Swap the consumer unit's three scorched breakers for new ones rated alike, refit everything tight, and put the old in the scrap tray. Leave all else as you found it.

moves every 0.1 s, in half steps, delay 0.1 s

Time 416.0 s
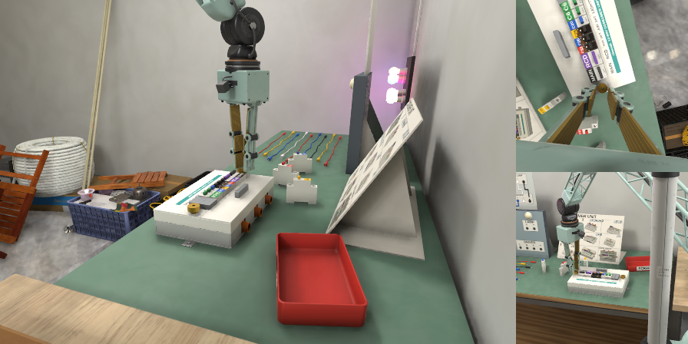C518 R491562467500600500432500573031e414401421

R500516500
R500508500
hold
hold
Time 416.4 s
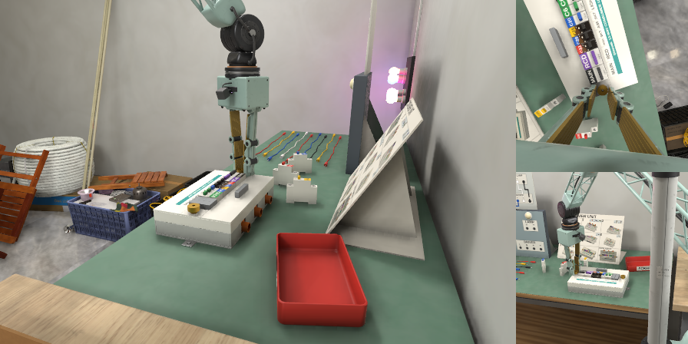C518 R491565467500600500432500573031e415403421

R500496500
R501492498
R501490498
R500490500500502500484
hold
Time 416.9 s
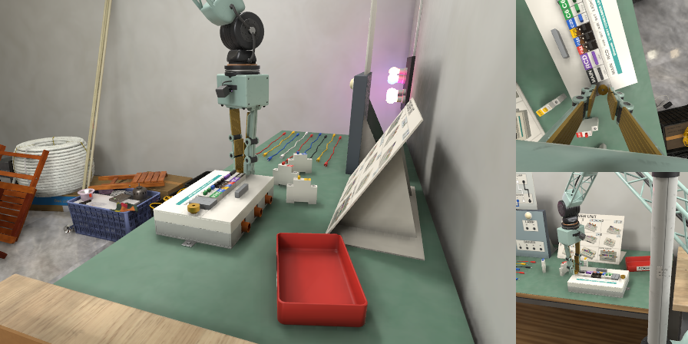C518 R491564467500600500432500573031e415402421

hold
hold
R501500498
hold
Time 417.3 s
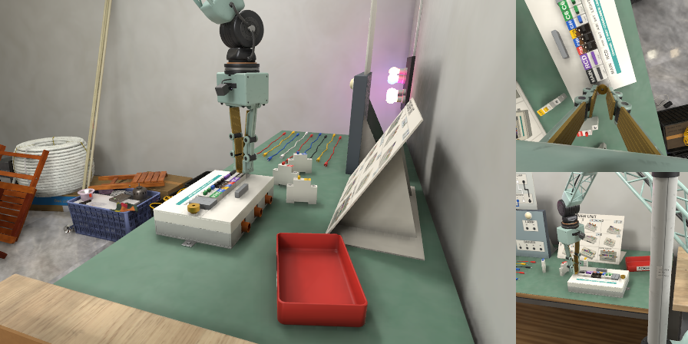C518 R491563467500600500432500574024e414401421

R501500498500498500500
R500500500500490500500
R500500500500478500500
R498500499500464500500
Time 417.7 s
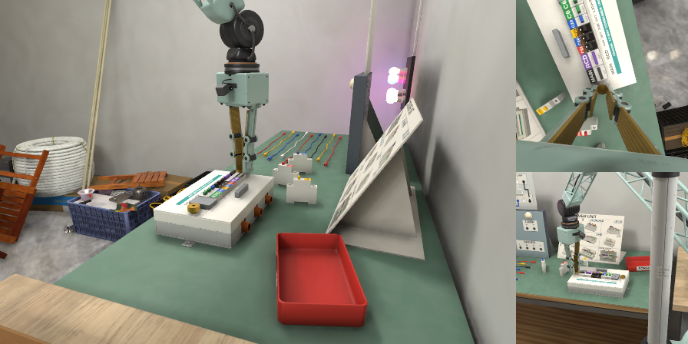C518 R491563467500600500430500571023e414401421

R498500499500452500500
R498500499500446500500
R496500498498446499500
R496500498498446499500
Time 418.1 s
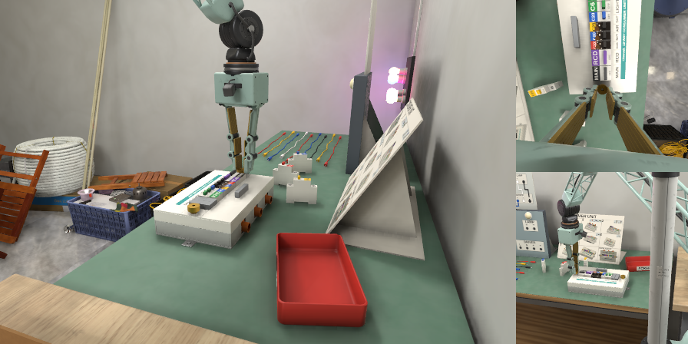C518 R491563468500600501411500545023e414401421

R498500499498448499500
R498500499499458502500
R498500499500472500510
R501500498498486499508
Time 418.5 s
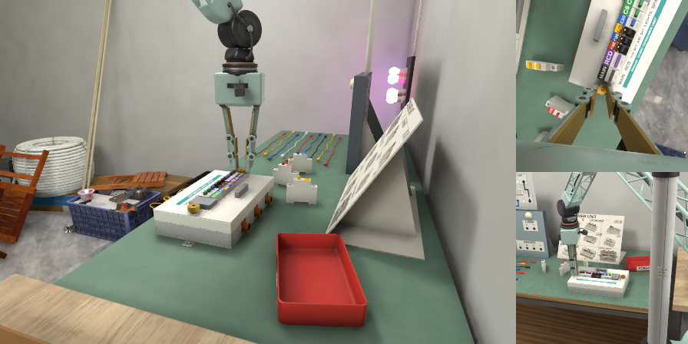C518 R490563468500600500400500509023e414401421

hold
R499500502499498502500
R498500499500500500500
R501500498500510500500
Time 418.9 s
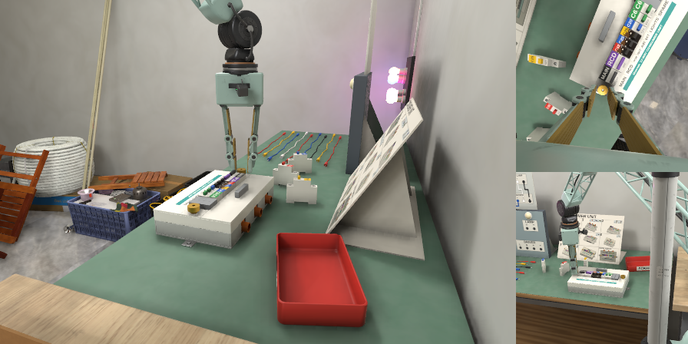C518 R490563467500600500400500502031e414401421

R501500498500520500500
R502500496500532500500
R500498491500542500500
R497498488500532500500
